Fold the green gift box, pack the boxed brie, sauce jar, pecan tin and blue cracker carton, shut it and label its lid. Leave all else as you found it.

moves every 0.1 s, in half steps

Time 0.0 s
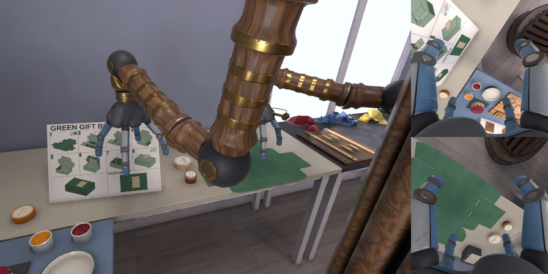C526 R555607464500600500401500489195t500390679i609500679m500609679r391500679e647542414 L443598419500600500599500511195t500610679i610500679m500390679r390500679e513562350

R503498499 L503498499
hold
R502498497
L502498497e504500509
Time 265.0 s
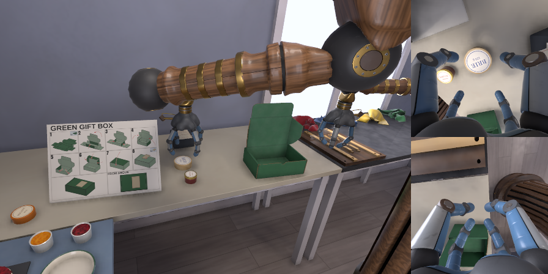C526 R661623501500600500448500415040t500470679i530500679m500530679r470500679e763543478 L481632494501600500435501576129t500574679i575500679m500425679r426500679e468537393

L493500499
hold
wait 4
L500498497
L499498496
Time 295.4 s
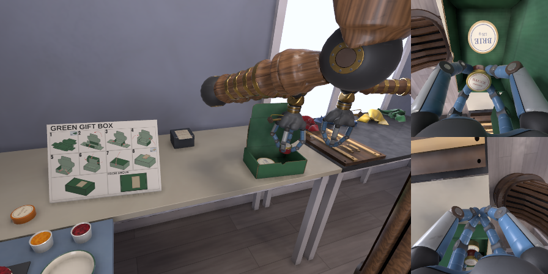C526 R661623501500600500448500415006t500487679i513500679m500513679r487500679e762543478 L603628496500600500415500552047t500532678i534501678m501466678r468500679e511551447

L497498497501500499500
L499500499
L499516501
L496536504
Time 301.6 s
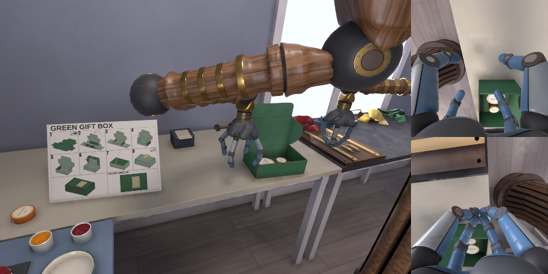C526 R661623501500600500448500415006t500487679i513500679m500513679r487500679e762543478 L540626465501600500415500553122t500570679i570500679m500429679r429500679e468540391

L424496539
L428494555
L435492571
L440494579501498501500
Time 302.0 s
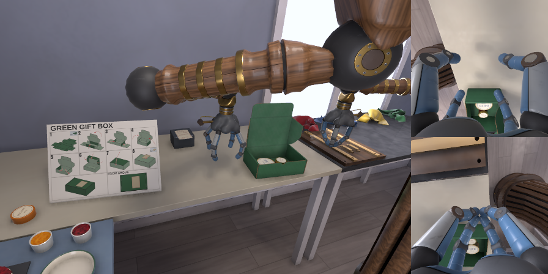C526 R661623501500600500448500415006t500487679i513500679m500513679r487500679e762543478 L523625477501600499415501553122t500570679i570500679m500429679r429500679e467536391

L442494583501496501500
L439494580501494501500e514488551
L435492576501492501500
L432492576503490503500
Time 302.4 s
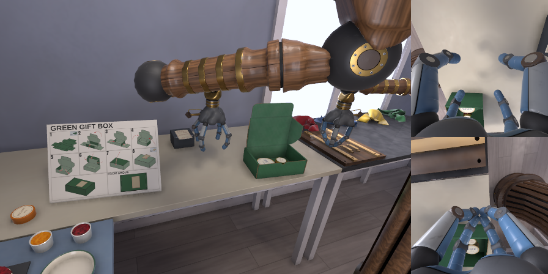C526 R661623501500600500448500415006t500487679i513500679m500513679r487500679e762543478 L509624495501600499413501549122t500570679i570500679m500429679r429500679e470534401

L432492576503490503500
L438494568501490501500e521494550
L449494554503492503500e517490540
L467494535503494503500
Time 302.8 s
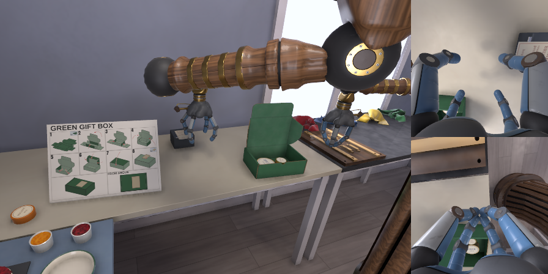C526 R661623501500600500448500415006t500487679i513500679m500513679r487500679e762543478 L495623511501600499410501543122t500570679i570500679m500429679r429500679e474532411

L487496513
hold
hold
L501500499
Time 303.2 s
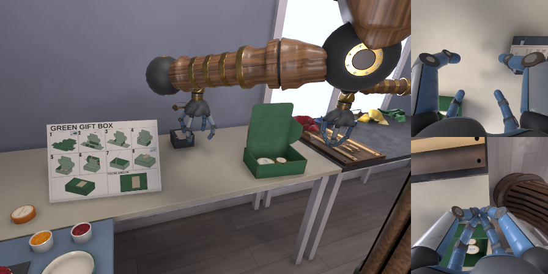C526 R661623501500600500448500415006t500487679i513500679m500513679r487500679e762543478 L494622513500600500409500542122t500570679i570500679m500429679r429500679e474532412

hold
R503498497 B500501500
R506498497 L500498497 B501502500
R506498497 B501503500
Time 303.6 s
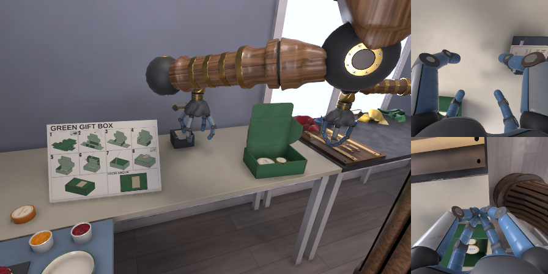C526 R661623501500600500448500415006t500487679i513500679m500513679r487500679e762543478 L493623513500600500409500542122t500570679i570500679m500429679r429500679e474532412

R507500499 B501503500
R508500497 B502504500
R511498497 B502505500
R513498499 B502506500
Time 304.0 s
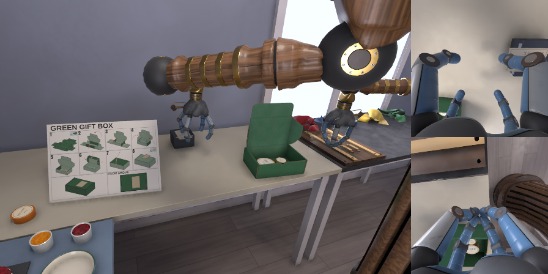C526 R661623501500600500448500415006t500487679i513500679m500513679r487500679e762543476 L491623513500600500409500542122t500570679i570500679m500429679r429500679e472532412

R514498497 B503507500
R517498497 B503508500
R517498497 B503508500
R520498497 B504509500
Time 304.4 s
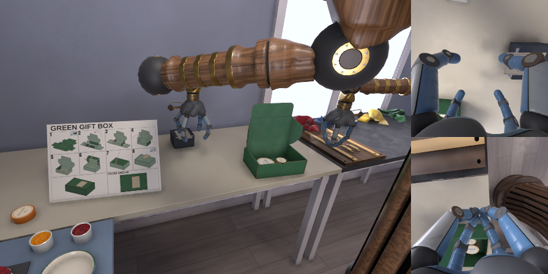C526 R661623501500600500448500415006t500487679i513500679m500513679r487500679e761542473 L488623513500600500409500542122t500570679i570500679m500429679r429500679e468532412

R523500497 B504510500
R523500497 B504510500
R523498497 B505510500
R525498497 B505511500
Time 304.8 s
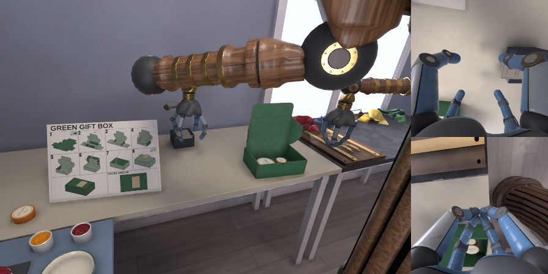C526 R661623501500600500448500414006t500487679i513500679m500513679r487500679e760540470 L483623513500600500409500542122t500570679i570500679m500429679r429500679e463532412

R527498499 B505513500
R528498497 B505513500
R527498496 B505513500
R528498497 B505514500
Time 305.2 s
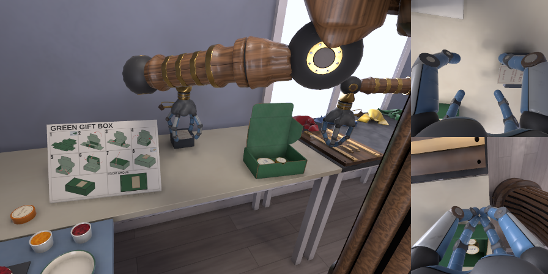C526 R661623501500600500448500415006t500487679i513500679m500513679r487500679e758539465 L477623513500600500409500542122t500570679i570500679m500429679r429500679e457532412

R531500497 B506514500
R531500497 B506514500
R531498497 B506515500
R533498496 B506515500
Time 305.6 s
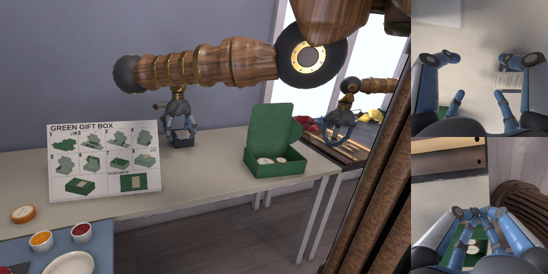C526 R661623502500600500448500415006t500487679i513500679m500513679r487500679e756536459 L470623514500600500409500542122t500570679i570500679m500429679r429500679e450532413

R533498496 B506515500
R534498497 B506515500
R534498497 B506515500
R534498497 B506516500
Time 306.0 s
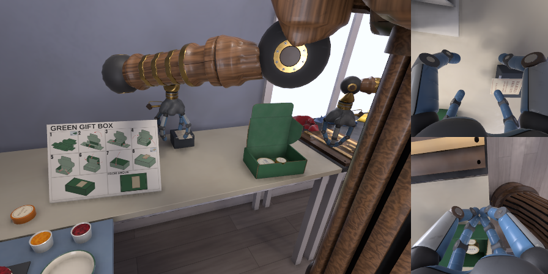C526 R662623501500600500448500415006t500487679i513500679m500513679r487500679e753534453 L462623514500600500409500542122t500570679i570500679m500429679r429500679e443532413

R533498499 B506516500
R533498499 B507516500
R534498497 B507515501
R534500497 B506515500
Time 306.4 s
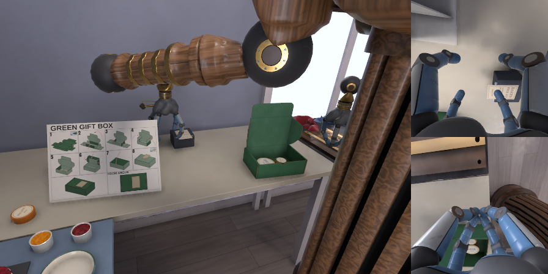C526 R661623502500600500448500414006t500487679i513500679m500513679r487500679e748532447 L455623514500600500409500542122t500570679i570500679m500429679r429500679e435532413

R533500496 B506515500
R533498496 B506515500
R531498497 B506515500
R531498497 B506515500
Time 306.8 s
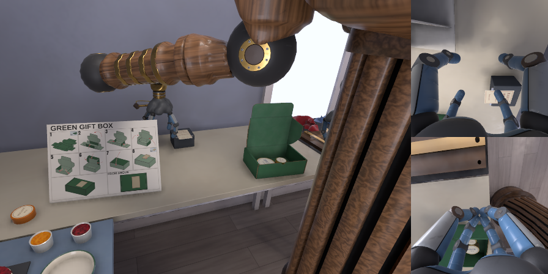C526 R662623502500600500448500414006t500487679i513500679m500513679r487500679e744529441 L447623514500600500409500542122t500570679i570500679m500429679r429500679e428532413

R530498496 B506514500
R530498496 B505514500
R530498499 B505513500
R528498497 B505513500
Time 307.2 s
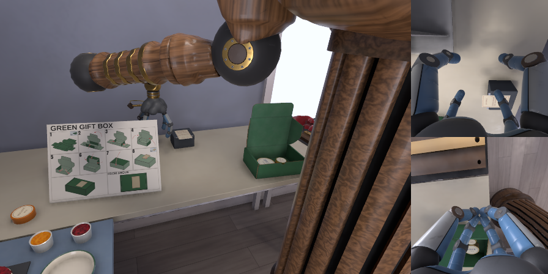C526 R662623502500600500448500414006t500487679i513500679m500513679r487500679e739527436 L441623514500600500409500542122t500570679i570500679m500429679r429500679e421533413

R525500497 B505512500
R525500497 B505512500
R525498497 B505511500
R523498497 B504511500
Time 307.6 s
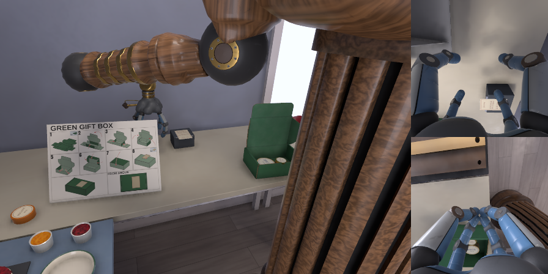C526 R662623502500600500448500415006t500487679i513500679m500513679r487500679e735526431 L435623515500600500409500542122t500570679i570500679m500429679r429500679e416532414

R520498497 B504510500
R518498496 B504509500
R517498497 B503508500
R518498499 B503508500
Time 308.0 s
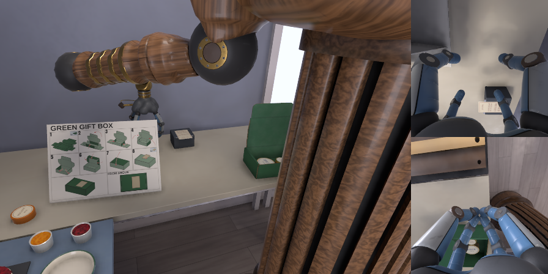C526 R662623502500600500448500414006t500487679i513500679m500513679r487500679e731525428 L430623515500600500409500542122t500570679i570500679m500429679r429500679e411532414

R517498497 B503507500
R513498499 B503506500
R510498499 B502506500
R508498497 B502505500
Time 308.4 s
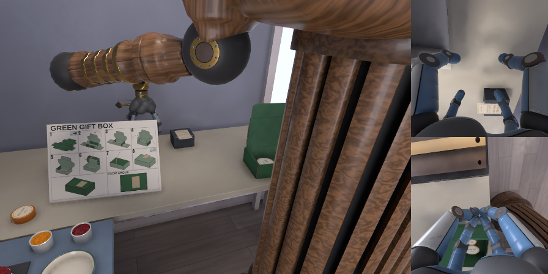C526 R662623502500600500448500414006t500487679i513500679m500513679r487500679e728524426 L427623515500600500409500542122t500570679i570500679m500429679r429500679e408532414

R507498496 B501504500
R506498497 B501503500
hold
R503498497
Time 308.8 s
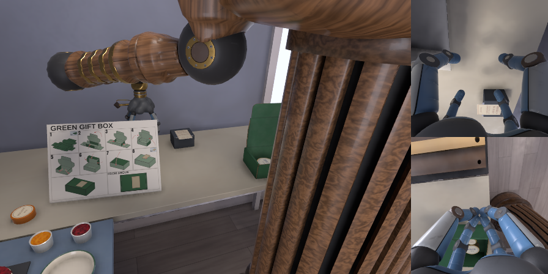C526 R661623502500600500448500415006t500487679i513500679m500513679r487500679e727523425 L426623515500600500409500542122t500570679i570500679m500429679r429500679e407532414

hold
hold
hold
hold
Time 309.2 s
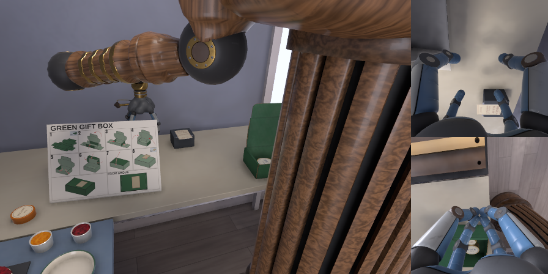C526 R662623502500600500448500414006t500487679i513500679m500513679r487500679e727523425 L426623515500600500409500542122t500570679i570500679m500429679r429500679e407532414

L475502489
L449506480
L427508474
L412508469e487502473
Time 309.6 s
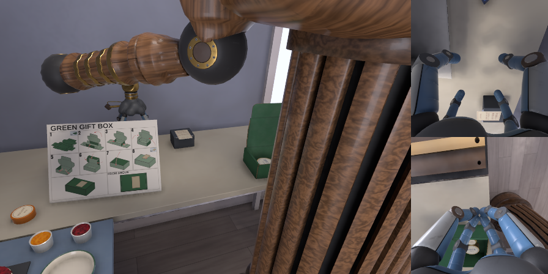C526 R662623502500600500448500414006t500487679i513500679m500513679r487500679e727523425 L414624511500600500409500542122t500570679i570500679m500429679r429500679e405534409

L407510466e486496469
L407510466e489500475
L408510467e492504477
L408510467e494506480
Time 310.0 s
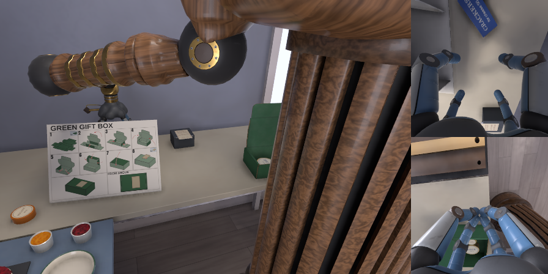C526 R662623502500600500448500415006t500487679i513500679m500513679r487500679e727523425 L393627504500600500409500542122t500570679i570500679m500429679r429500679e402533402

L408510467e496504487
L408510467e497502492
L408510467
L412510469
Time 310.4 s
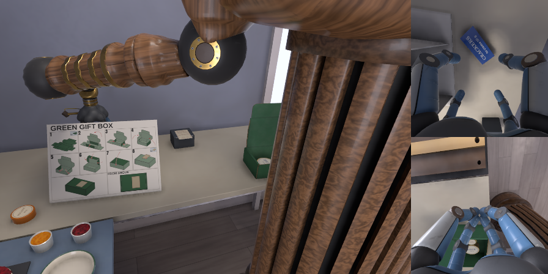C526 R662623502500600500448500414006t500487679i513500679m500513679r487500679e727523425 L372629496500600500409501542122t500570679i570500679m500429679r429500679e401534399

L425508473
L443504480
L472502489
L493500496
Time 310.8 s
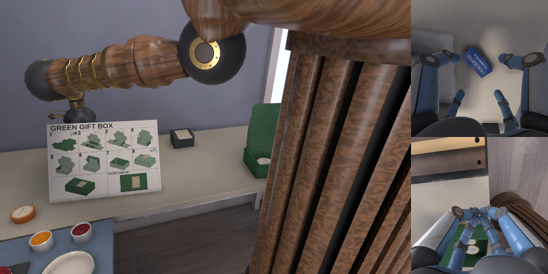C526 R662623502500600500448500414006t500487679i513500679m500513679r487500679e727523425 L362631493500600500409500542122t500570679i570500679m500429679r429500679e401536399

hold
hold
hold
hold
L504500499
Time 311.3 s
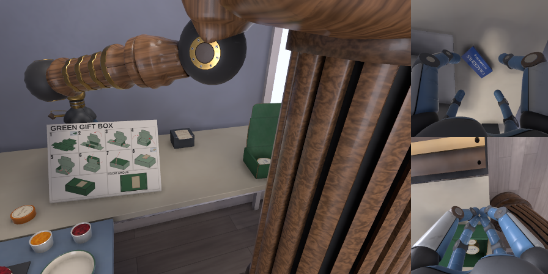C526 R662623502500600500448500414006t500487679i513500679m500513679r487500679e727523425 L362631493500600500409500542122t500570679i570500679m500429679r429500679e401536399

hold
L501498499
hold
hold
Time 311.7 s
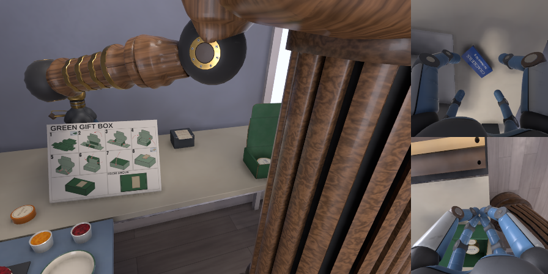C526 R662623502500600500448500414006t500487679i513500679m500513679r487500679e727523425 L362631493500600500409500542122t500570679i570500679m500429679r429500679e401536399

L500502497500492500500e503496508
L500506497500482500500
L500508494500476500500
L500510494500472500500
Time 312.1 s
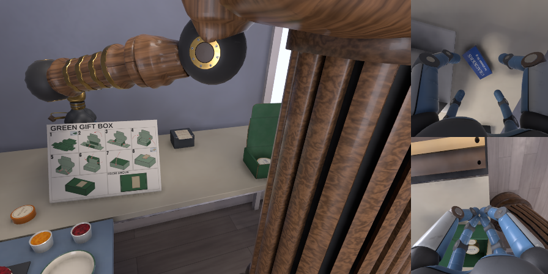C526 R662623502500600500448500414006t500487679i513500679m500513679r487500679e727523425 L362633493500600500404500528122t500570679i570500679m500429679r429500679e401536399

L500510494501468499500
L500510494501468499500
L497510494500470500500
L497510494500470500500
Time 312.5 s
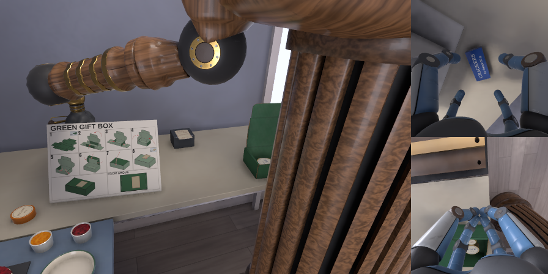C526 R662623502500600500448500414006t500487679i513500679m500513679r487500679e727523425 L362635492500600500400500504122t500570679i570500679m500429679r429500679e402538399

L500510494500468500500e503502506
L500510494500470500500
L499506496501474501500
L500506497501480501500
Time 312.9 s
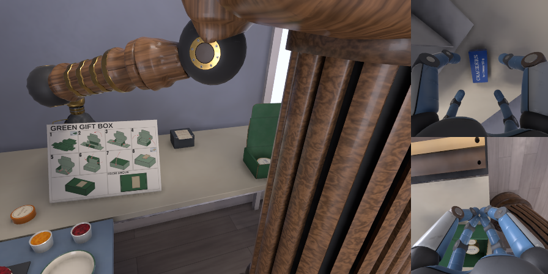C526 R662623502500600500448500414006t500487679i513500679m500513679r487500679e727523425 L361637491500600500402500481122t500570679i570500679m500429679r429500679e402539399

L500502497500490500500
hold
L501498499
hold
L501500499t500497500i497500500m500503500r503500500
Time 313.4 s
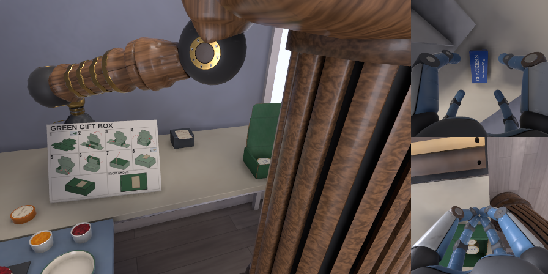C526 R662623502500600500448500414006t500487679i513500679m500513679r487500679e727523425 L361638491500600500402500479122t500570679i570500679m500429679r430500679e402540399

L501512499500498500500t500495500i495500500m500505500r505500500
L501524499500496500500t500495500
L503536497500496500500t500495500i495500500m500505500r505500500
L501542496500496500500t500495500i495500500m500505500r505500500
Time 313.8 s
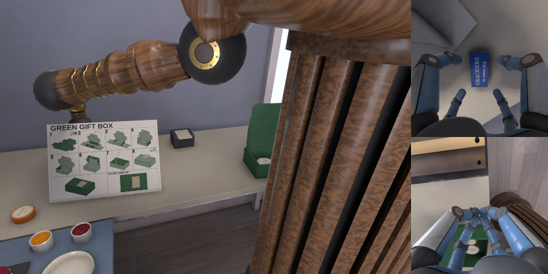C526 R662623502500600500448500414006t500487679i513500679m500513679r487500679e727523425 L362644491501600500403501476110t500564679i565500679m500435679r435500679e404543400

L503540497t500495500i495500500m500505500r505500500
L499534499t500495500i495500500m500505500r505500500
L501528499500500503500t500495500i495500500m500505500r505500500
L501522499t500495500i495500500m500505500r505500500
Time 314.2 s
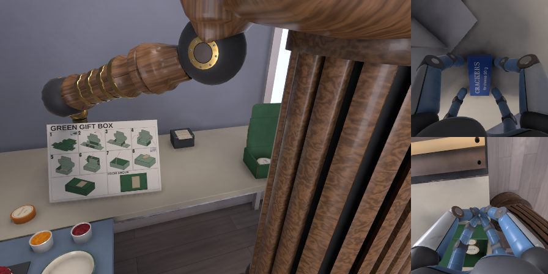C526 R662623502500600500448500414006t500487679i513500679m500513679r487500679e727523425 L362652491500600500403500476098t500558679i559500679m500440679r441500679e406548403

L500510497t500495500i495500500m500505500r505500500
Lt500495500i495500500m500505500r505500500
Lt500495500i495500500m500505500r505500500
Lt500495500i495500500m500505500r505500500
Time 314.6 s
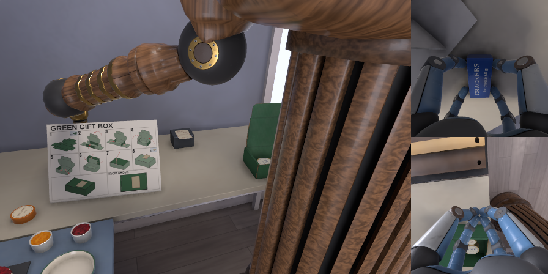C526 R662623502500600500448500414006t500487679i513500679m500513679r487500679e727523425 L362653491500600500403500476086t500552679i553500679m500446679r446500679e407548403

Lt500495500i495500500m500505500r505500500
Lt500495500i495500500m500505500r505500500
Lt500495500i495500500m500505500r505500500
Lt500501500i499500500m500505500r505500500
Lt500499500i498500500m500501500r501500500
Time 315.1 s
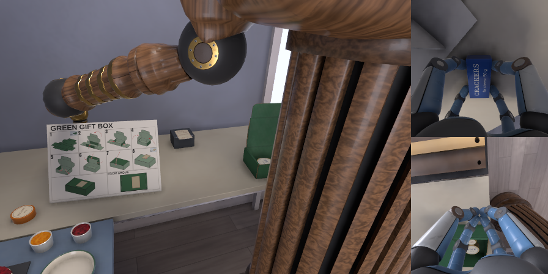C526 R662623502500600500448500414006t500487679i513500679m500513679r487500679e727523425 L362653491500600500403499476077t500548679i550500679m501451679r452500679e407548403

Lt500493498i491501497m499508498r508500498
Lt500487496i482501494m499515495r515499495
Lt500484494i477501492m499521492r521499492
Li479502493
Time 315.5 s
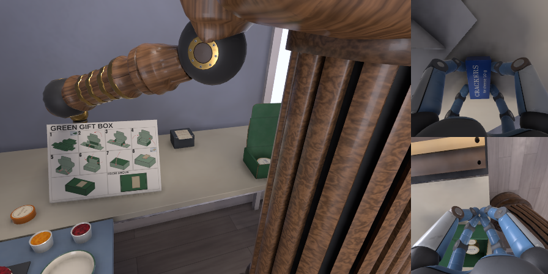C526 R662623502500600500448500414006t500487679i513500679m500513679r487500679e727523425 L362653491500600500403500476067t500543678i545496678m503456677r457503677e407548403

Li481505493m497517494r517496494
Lt500489496i481508493m495514495r514493495
L501488499i481509493e499490507
L503474500r513492495e494482503
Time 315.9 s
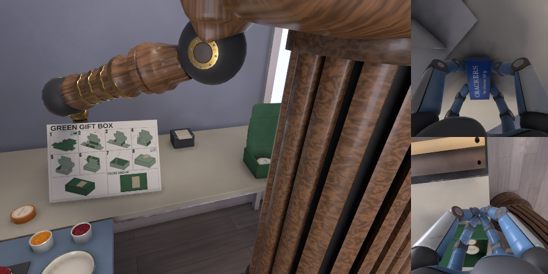C526 R662623502500600500448500414006t500487679i513500679m500513679r487500679e727523425 L362652491499600500403499476066t500543677i545496678m503457677r458503676e406547403

L508450509i481510493m494514496r513492496e492474500
L521430518e489468503
L537426526i481511493r513492496e490466504
L552434530e494472506
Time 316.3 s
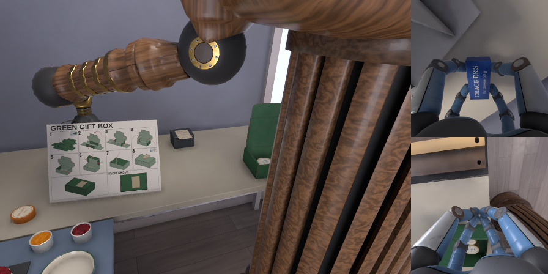C526 R662623502500600500448500414006t500487679i513500679m500513679r487500679e727523425 L368638496499600500403499476065t500543677i545496678m503458677r459503677e403540401

L573452531i481513493m494513495r512491495e499480510
L592470533e503490511
L599480531e506494517
L599480531i481514492m493513495r512491495e507494521
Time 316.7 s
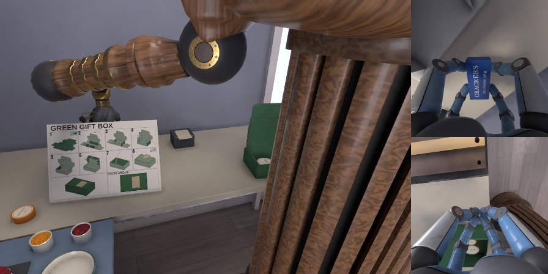C526 R662623502500600500448500414006t500487679i513500679m500513679r487500679e727523425 L388631504499600500403499476066t500543677i545497678m504458677r459502677e403537402

L600480530e510496527
L602484529500500497500e511498528
L599486526m491514495r513489495e513498530
L600488524e515502533
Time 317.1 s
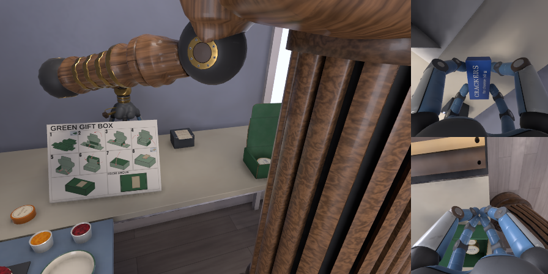C526 R662623502500600500448500414006t500487679i513500679m500513679r487500679e727523425 L410628510499600500403499475066t500543678i545497678m504457677r458503677e404536407

L600490522i481514493m489514495r513488495e517504534
L603492519e520506537
L602492517e521506538
L603492519e524504541
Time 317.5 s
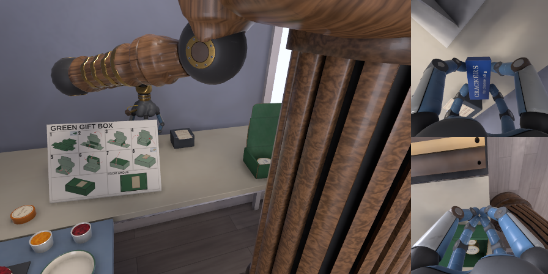C526 R662623502500600500448500414006t500487679i513500679m500513679r487500679e727523425 L433626515499600500403499475066t500543678i545497678m504457677r458503677e408536414

L602494514t501489496m488514495r513487495e525506543
L602492512e527506541
L603494502501496499500e525508537
L603496490501492499500e523510531
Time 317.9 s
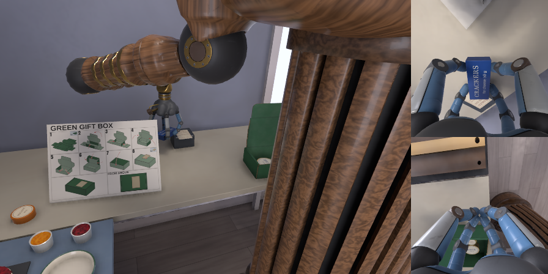C526 R662623502500600500448500414006t500487679i513500679m500513679r487500679e727523425 L457625517499600500404499473066t500543678i545497678m504457677r458503677e413537423

L599498478499490499500t501489496m487514495e521510527
L599496469499490499500
L596498464501488499500
L596500458500486497500t501489496m486514495
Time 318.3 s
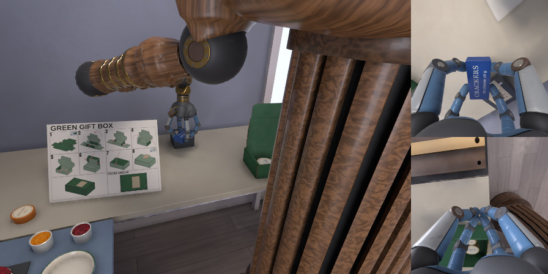C526 R662623502500600500448500414006t500487679i513500679m500513679r487500679e727523425 L479625511499600501407500464066t500543678i545497678m504457677r458503677e417540427

L592500454499484499500
L589500448499484499500e521518518
L586500439499482499500e518516516
L581500434500480500500
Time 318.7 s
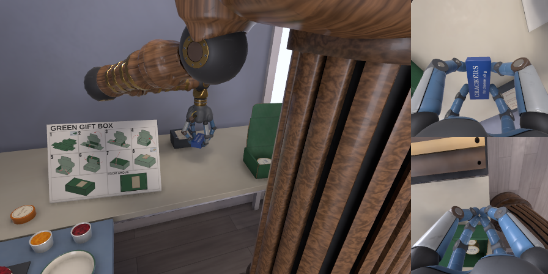C526 R662623502500600500448500414006t500487679i513500679m500513679r487500679e727523425 L499625499499600500413499451066t500543678i545497678m503457677r458503677e421544430

L577500430500478500500
L575500425499478499500
L575500425499478499500e524530510
L575502428499480499500e528528514
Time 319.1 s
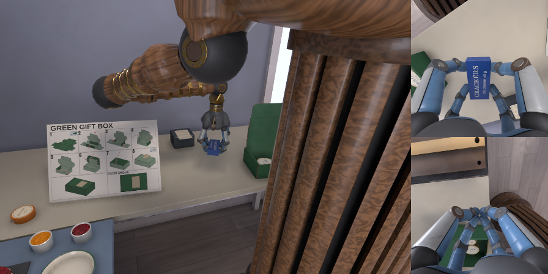C526 R662623502500600500448500414006t500487679i513500679m500513679r487500679e727523425 L517625483499600500422500437066t500543678i545497678m503457677r458503677e425551431

L575502434499486499500e534530520
L575502439499492499500t501489496m485515494r514486495e540528526
L574498452500494500500t501489496
L575496462500492500500t501489496
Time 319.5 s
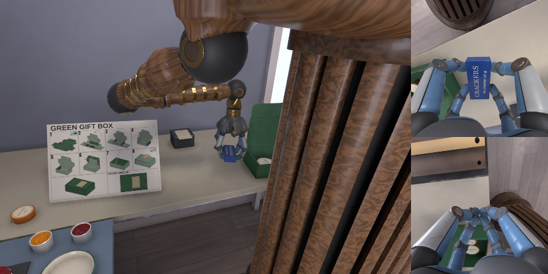C526 R662623502500600500448500414006t500487679i513500679m500513679r487500679e727523425 L534626471499600500427500431066t500543678i545497678m503457677r458503677e434557437

L581496471499492499500t501489496
L586496476499494499500t501489496
L588496483500494500500t501489496
L586496490501492499500t501489496e579512543
